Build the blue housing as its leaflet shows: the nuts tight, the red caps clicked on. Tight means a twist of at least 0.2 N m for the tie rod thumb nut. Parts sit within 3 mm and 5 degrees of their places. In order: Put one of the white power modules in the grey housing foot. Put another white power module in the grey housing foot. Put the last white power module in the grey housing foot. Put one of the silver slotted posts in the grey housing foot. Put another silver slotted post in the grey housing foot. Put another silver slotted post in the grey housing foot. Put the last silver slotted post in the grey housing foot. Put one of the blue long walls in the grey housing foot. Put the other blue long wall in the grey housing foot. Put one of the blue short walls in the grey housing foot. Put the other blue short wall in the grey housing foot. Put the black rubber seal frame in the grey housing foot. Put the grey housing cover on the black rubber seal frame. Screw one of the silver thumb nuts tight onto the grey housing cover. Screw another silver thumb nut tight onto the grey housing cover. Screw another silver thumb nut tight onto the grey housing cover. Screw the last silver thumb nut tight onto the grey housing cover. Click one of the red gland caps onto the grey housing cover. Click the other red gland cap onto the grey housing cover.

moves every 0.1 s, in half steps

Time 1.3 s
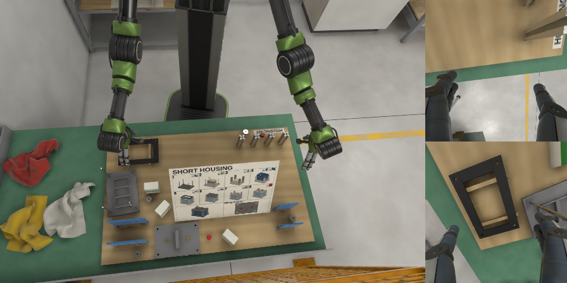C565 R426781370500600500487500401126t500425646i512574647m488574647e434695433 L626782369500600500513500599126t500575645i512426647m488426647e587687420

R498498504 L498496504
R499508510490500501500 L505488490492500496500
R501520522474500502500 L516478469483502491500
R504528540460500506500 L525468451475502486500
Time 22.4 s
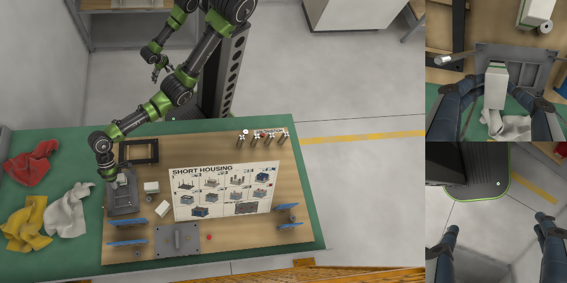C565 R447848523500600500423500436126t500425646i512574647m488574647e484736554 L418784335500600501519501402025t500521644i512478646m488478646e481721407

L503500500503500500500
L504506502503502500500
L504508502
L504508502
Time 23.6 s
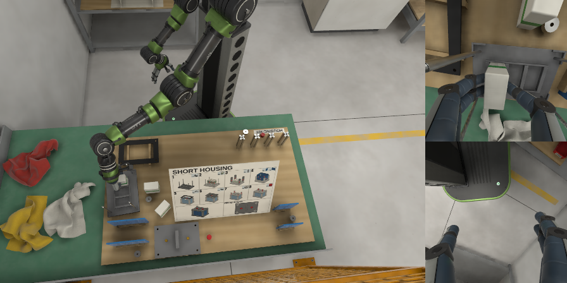C565 R447848523500600500423500436126t500425646i512574647m488574647e484736554 L418788335500600502518502402025t500521644i512478646m488478646e480721407

hold
L501498502t500486495i500514495m500514495
Lt500499500i500501500m500501500
Lt500501500i500499500m500499500
Lt500502500i500497500m500497500
Lt500503500i500496500m500496500
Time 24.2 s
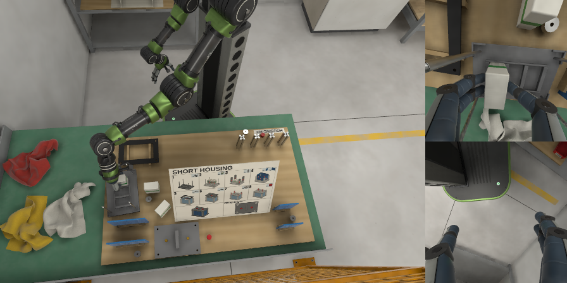C565 R447848523500600500423500436126t500425646i512574647m488574647e484736554 L418787335500600502518502402031t500524645i512476646m488476647e480721407

Lt500508500i500492500m500492500
Lt500515500i500487500m500487500
hold
Lt500508501
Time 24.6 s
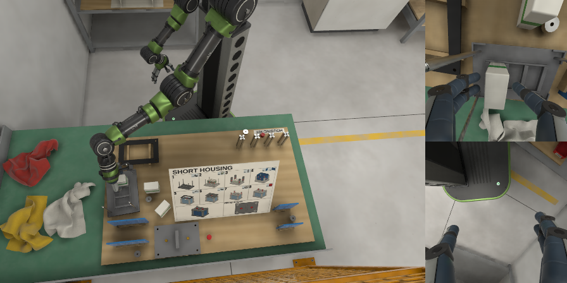C565 R447848523500600500423500436126t500425646i512574647m488574647e484736554 L418788335500600502518502402056t500537645i512464647m488464647e480721407

hold
hold
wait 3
L501480502
L501446502
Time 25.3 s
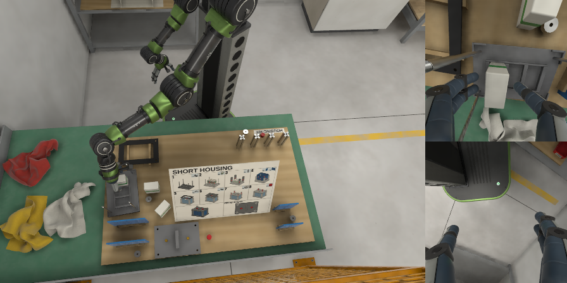C565 R447848523500600500423500436126t500425646i512574647m488574647e484736554 L418786335500600502518502402060t500539646i512462646m488462646e481721407

L501410502
L501384502
L512376498
L524380491
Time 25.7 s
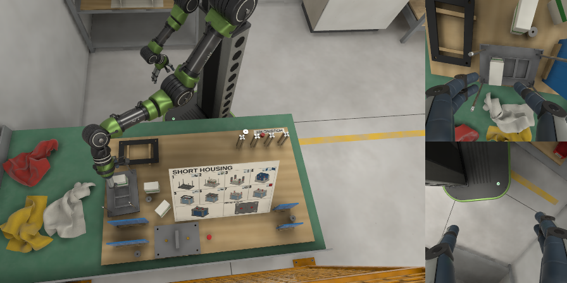C565 R447848524500600500423500436126t500425646i512574647m488574647e484736554 L418767335500600501518501402060t500539646i512462646m488462646e481721407

L546402480
L565432472
L574458468
L570476471
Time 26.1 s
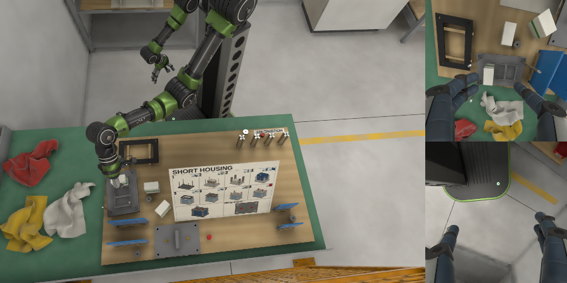C565 R447848523500600500423500436126t500425646i512574647m488574647e484736554 L429756330500600502518502402060t500539646i512462646m488462646e485722405

L552484478
L530492489
hold
hold
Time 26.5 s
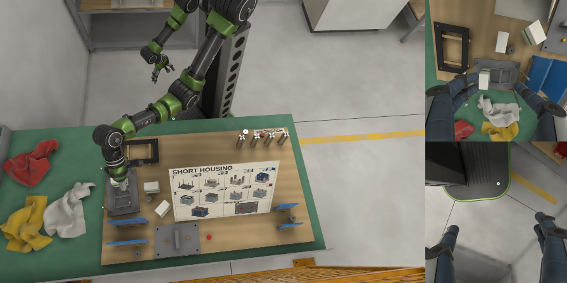C565 R447848523500600500423500436126t500425646i512574647m488574647e484736554 L434754328500600502518502402060t500539646i512462646m488462646e488723404

hold
B501498501
B506494505
B513487511
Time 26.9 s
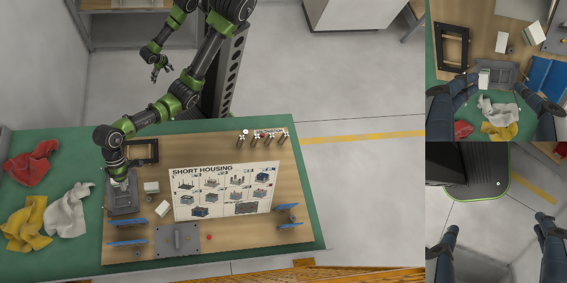C565 R445848523500600500424500435126t500425646i512574647m488574647e483736554 L434754328500600502519502402060t500539646i512462646m488462646e487723404

B520479517
B526472523
B531466528
B537461533
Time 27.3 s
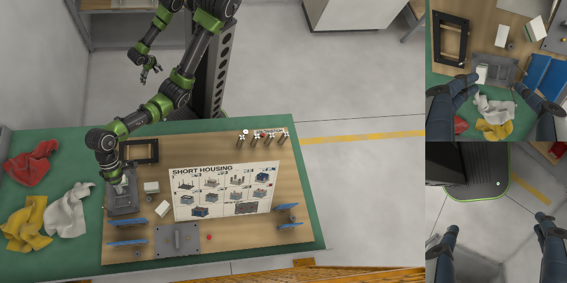C565 R430848521500600500428500431126t500425646i512574647m488574647e465736554 L430754325500600502525502403060t500539646i512462646m488462646e478723405

B541456536
B545453539
B547451542
B549450543
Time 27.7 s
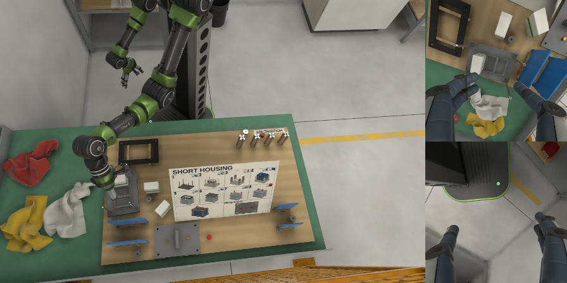C565 R397848513500600500438500422126t500425646i512574647m488574647e432736551 L423754319500600502537502407060t500539646i512462646m488462646e462723404

B549450543
B549450543
B547451542
B544454539
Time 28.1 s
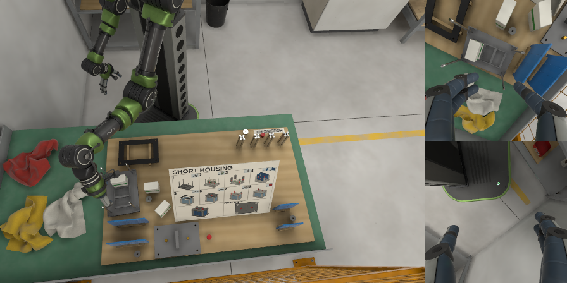C565 R367848502500600500448500415126t500425646i512574647m488574647e397736544 L417754312500600502549502413060t500539646i512462646m488462646e446723402

B540458536
B536462532
B531467528
B525473522
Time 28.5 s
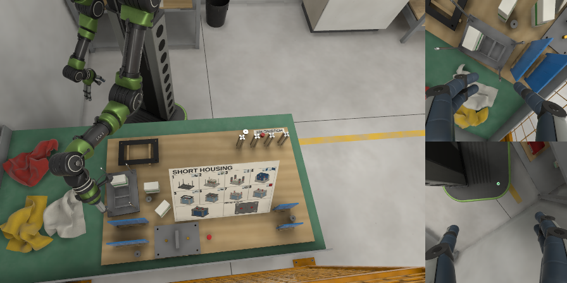C565 R347848491500600500456500410126t500425646i512574647m488574647e371736535 L413754307500600502556502417060t500539646i512462646m488462646e433723399

B518480517
B512487511
hold
hold
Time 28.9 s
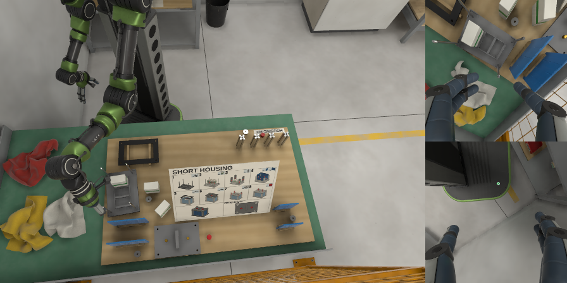C565 R341848488500600500458500409126t500425646i512574647m488574647e362736531 L412754305499600502559502419060t500539646i512462646m488462646e429724398

hold
hold
hold
hold
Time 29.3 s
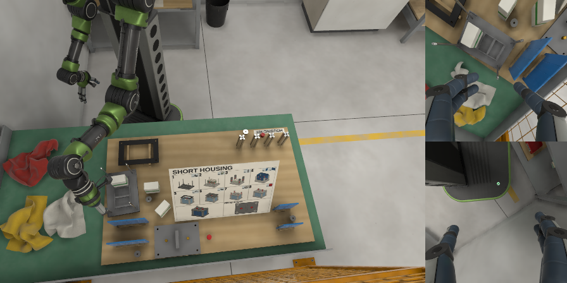C565 R342848488500600500458500409126t500425646i512574647m488574647e362736531 L413754306499600502558502419060t500539646i512462646m488462646e429723397

hold
hold
hold
L536500503500496498500
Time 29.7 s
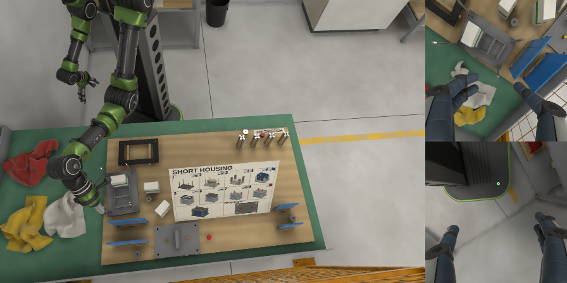C565 R341848488500600500458500409126t500425646i512574647m488574647e362736531 L413754306499600502558502419060t500539646i512462646m488462646e429723397

L569502503500492494500
L602506505502488491500
L617508506503486489500
L623510506503486487500
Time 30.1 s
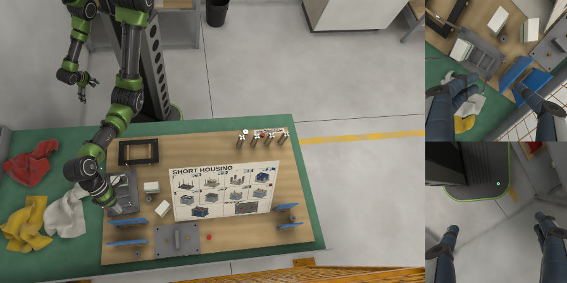C565 R341848488500600500458500409126t500425646i512574647m488574647e362736531 L430756306504600503564500423060t500539646i512462646m488462646e434725398

L625514506502486485500
L623520504502486483500
L621530505503484479500
L613544505504484476500
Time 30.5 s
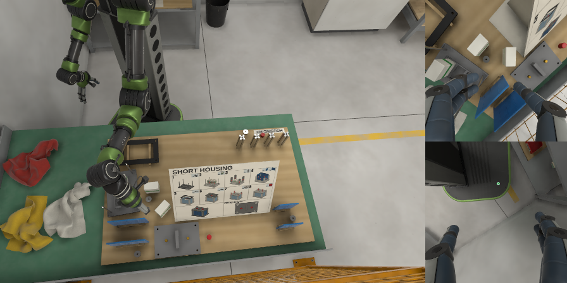C565 R342848488500600500458500409126t500425646i512574647m488574647e362736531 L451760306514599506570494429060t500539646i512462646m488462646e440726399

L602558503504484474500
L581568502504486476500
L560572501503488479500
L535568500
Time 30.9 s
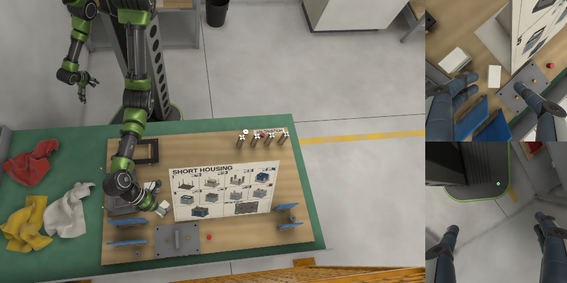C565 R342848488500600500458500409126t500425646i512574647m488574647e362736531 L465772306526596510575486435060t500539646i512462646m488462646e443726399

L515560500
L505542503
L501526504
hold
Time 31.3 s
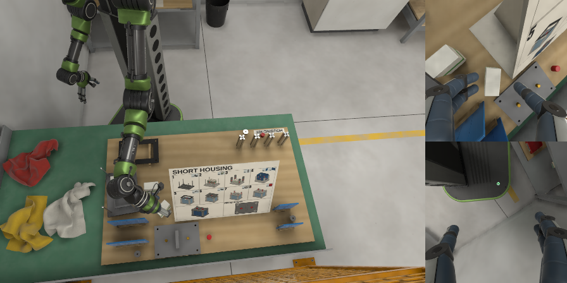C565 R342848488500600500458500409126t500425646i512574647m488574647e362736531 L466779306528596510575485435060t500539646i512462646m488462646e443726398

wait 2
L499498502
hold
L499500502500500498500t500496500i500504500m500504500
L499512502t500495500i500505500m500505500
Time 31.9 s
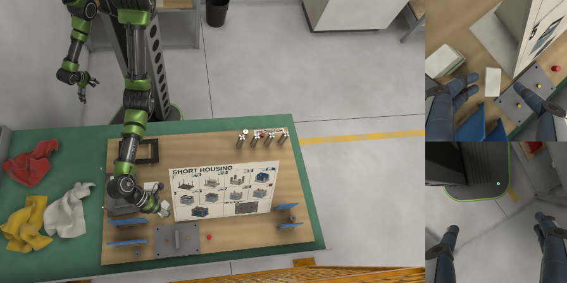C565 R342848488500600500458500409126t500425646i512574647m488574647e362736531 L466779306528595510575485435056t500537646i512464646m488464647e443726399

L499526502500498498500t500495500i500505500m500505500
L499540502t500495500i500505500m500505500
L499544502t500494500i500505500m500505500
L499540502t500494500i500505500m500505500
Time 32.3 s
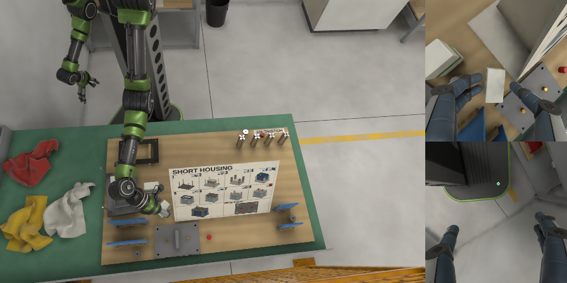C565 R342848488500600500458500409126t500425646i512574647m488574647e362736531 L466786307529595510575484436044t500531646i512470647m488470647e443726398

L500530502t500494500i500505500m500505500
L500520502t500494500i500505500m500505500
L500512502t500494500i500505500m500505500
Lt500494500i500505500m500505500
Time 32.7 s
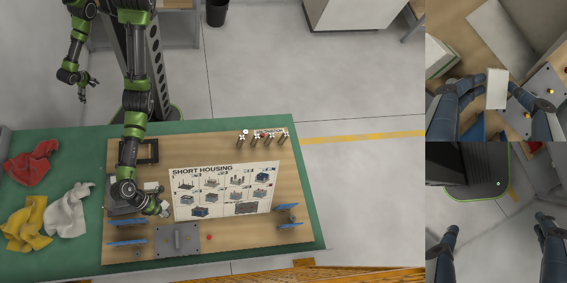C565 R342848488500600500458500409126t500425646i512574647m488574647e362736531 L466790307529595510575484436031t500524646i512475647m488475647e443725397

Lt500494500i500505500m500501500
L499500502t500494498i500504499m500504499
Lt500483493i500512496m500513496
Lt500472486i500521492m500522492
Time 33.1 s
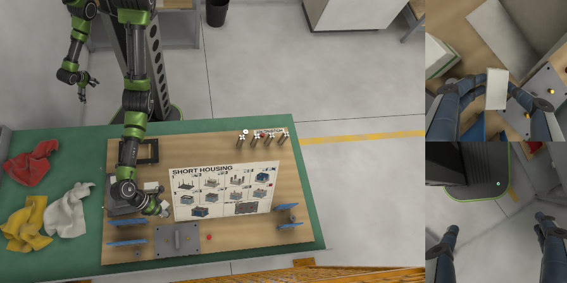C565 R342848488500600500458500409126t500425646i512574647m488574647e362736531 L466790307529595510575484436027t500521645i512477646m488476646e443725397

Lt500470484i500524490m500525490
Lt500471485i500525490m500526490
Lt500472486
Li500526490
L500494502
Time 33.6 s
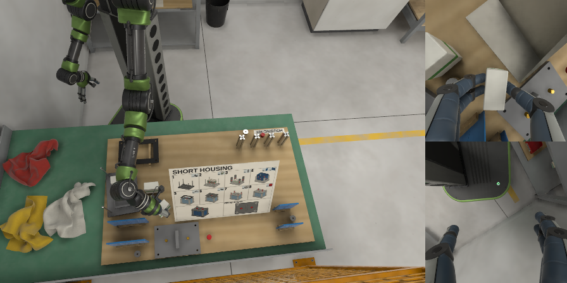C565 R342848488500600500458500409126t500425646i512574647m488574647e362736531 L466790307528595510575484436026t500519644i512477646m488476646e443725397

L499464502
L495428503499504502500
L484394508498512507500
L469378516499522511500
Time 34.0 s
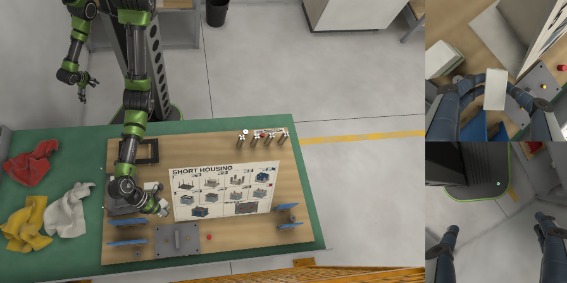C565 R342848488500600500458500409126t500425646i512574647m488574647e362736531 L465781307527596509574485434026t500519644i512477646m488476646e443727400

L454374524499530513500
L444374524499536511500
L432382525498538509500
L421392524500542506500
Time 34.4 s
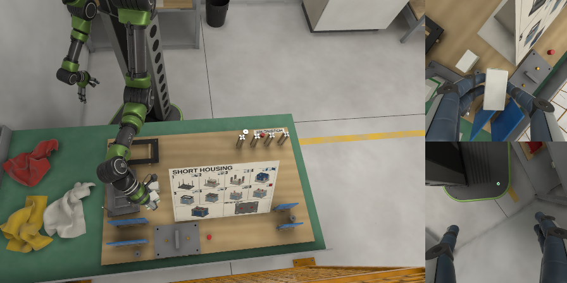C565 R342848488500600500458500409126t500425646i512574647m488574647e362736531 L456760310522597503561488421026t500519644i512477646m488476646e442731405

L404412522499544502500
L389434519500546498500
L375462521498548492500
L373488519499546488500t500473487
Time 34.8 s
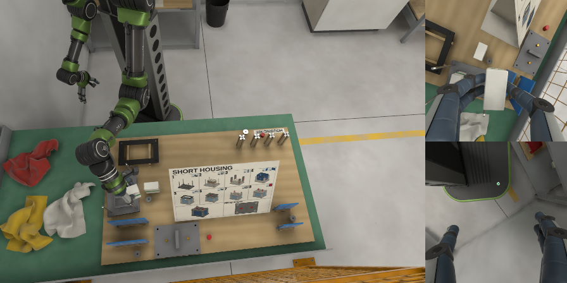C565 R342848488500600500458500409126t500425646i512574647m488574647e362736531 L438748313523597496537488408026t500519644i512477646m488476646e437732408

L388526516499540488500
L416562511500528490500
L452598508499516494500
L479616505
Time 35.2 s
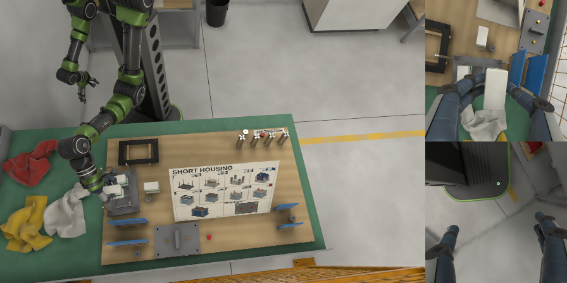C565 R341848488500600500458500409126t500425646i512574647m488574647e362736531 L422756315528596491518485403026t500519644i512477646m488476646e432734414

L497616503
L500606502500502500500
L500588502
L501570504
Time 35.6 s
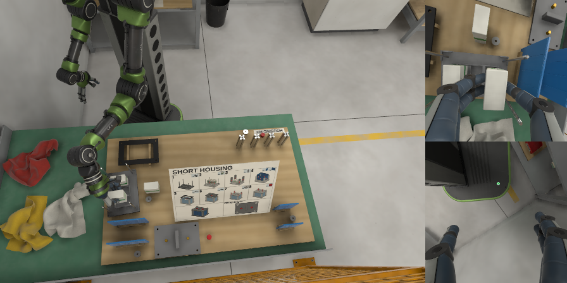C565 R342848488500600500458500409126t500425646i512574647m488574647e362736531 L422775315528595491517485402026t500519644i512477646m488476646e434736418

L500546502
L500526502
L500514502
L500508502
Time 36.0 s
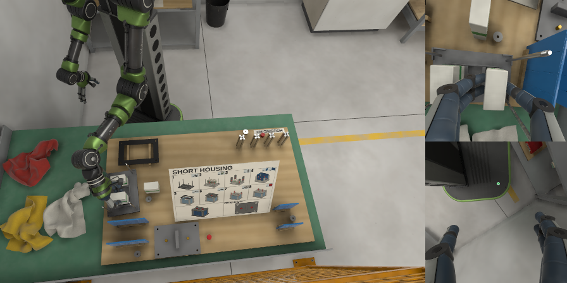C565 R341848488500600500458500409126t500425646i512574647m488574647e362736531 L422782315528595490517485402026t500519644i512477646m488476646e434736418

hold
hold
hold
L502502500502498501500
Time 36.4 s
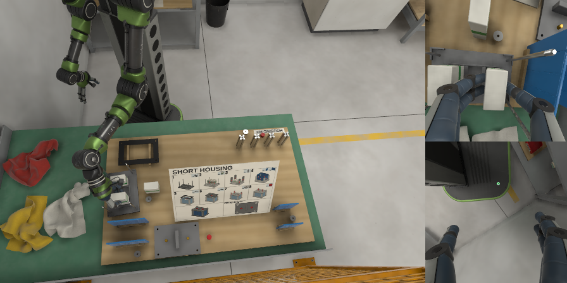C565 R341848488500600500458500409126t500425646i512574647m488574647e362736531 L422783315528595490516485402026t500519644i512477646m488476646e434736418

L503506497505496503500
L503508497t500474488i500527489m500527489
L501508498502496501500
L500510502
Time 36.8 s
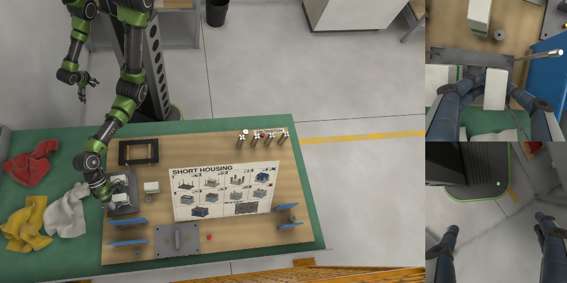C565 R341848488500600500458500409126t500425646i512574647m488574647e362736531 L422785314527596493519488403026t500519644i512477646m488476646e434735417

L500508502
L501508504
L501510504
L500512502
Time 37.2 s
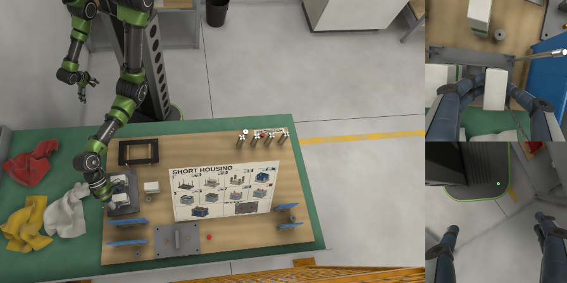C565 R341848488500600500458500409126t500425646i512574647m488574647e362736531 L422785314527596493519487403026t500519644i512477646m488476646e434735416

L500512502
hold
hold
L500498502
L500486502
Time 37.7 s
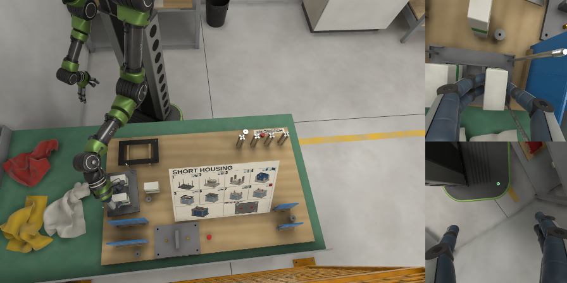C565 R341848488500600500458500409126t500425646i512574647m488574647e362736531 L422785314527596493519487403026t500519644i512477646m488476646e433735416

L500484502
hold
hold
hold
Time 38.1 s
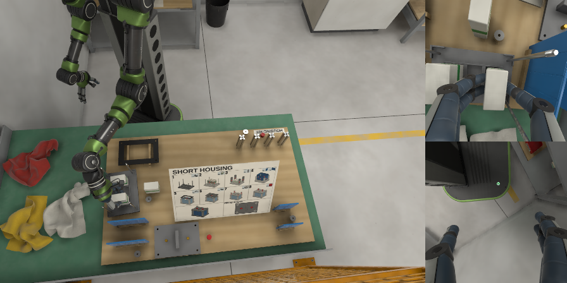C565 R341848488500600500458500409126t500425646i512574647m488574647e362736531 L422784314527596493519488403026t500519644i512477646m488476646e433735416

hold
hold
hold
hold
L502500501
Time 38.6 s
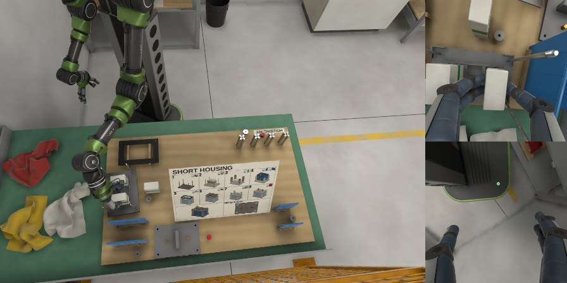C565 R341848488500600500458500409126t500425646i512574647m488574647e362736531 L422784314527596493519488403026t500519644i512477646m488476646e433735416

L502502501
L502504501
L500506502
L500508502t500475489i500527488
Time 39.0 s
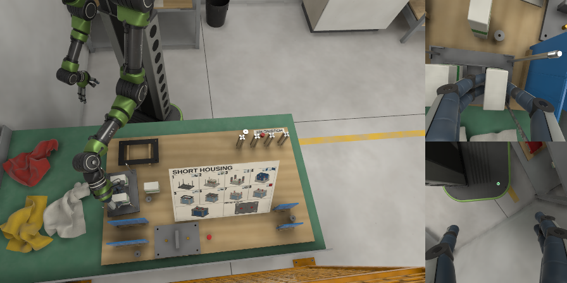C565 R342848488500600500458500409126t500425646i512574647m488574647e362736531 L422785314527596493519488403026t500519644i512477646m488476646e434735416

L500510502
L500508502
L500510502
L500512502
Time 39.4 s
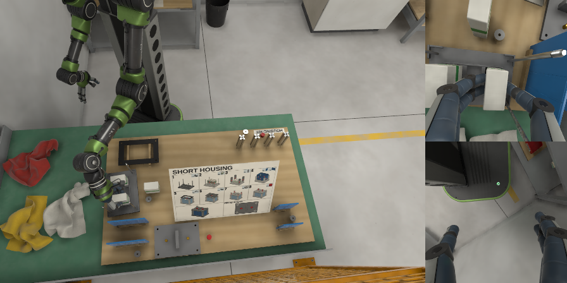C565 R341848488500600500458500409126t500425646i512574647m488574647e362736531 L422785314527596493519487403026t500519644i512477646m488476646e434735416

hold
L500512502
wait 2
L500498502
L500486502
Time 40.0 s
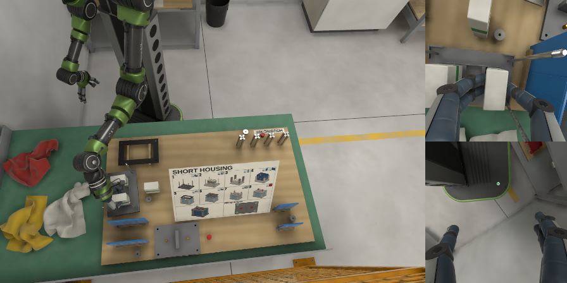C565 R341848488500600500458500409126t500425646i512574647m488574647e362736531 L422785314527596493519487403026t500520644i512477646m488476646e433735416

L500484502
hold
hold
L501494504
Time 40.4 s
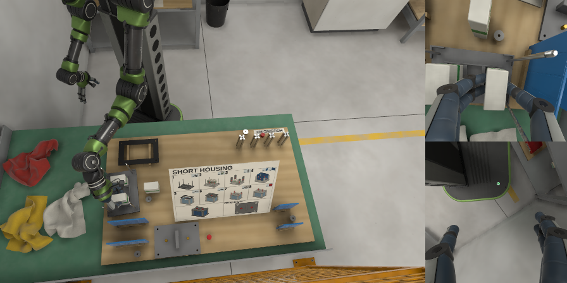C565 R341848488500600500458500409126t500425646i512574647m488574647e362736531 L422784314527596493519488403026t500520644i512477646m488476646e434735416

hold
hold
hold
hold
L499500502500502500500
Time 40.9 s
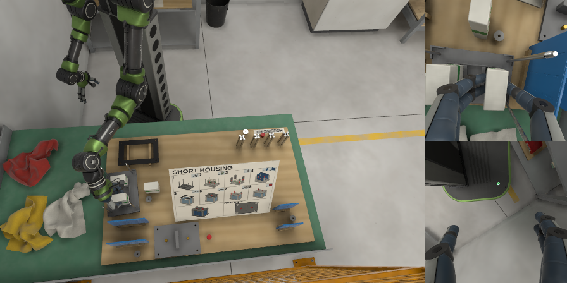C565 R341848488500600500458500409126t500425646i512574647m488574647e362736531 L422784314527596493519488403026t500520644i512477646m488476646e434735416

L499502502
L499506502
L500508502
L500508502
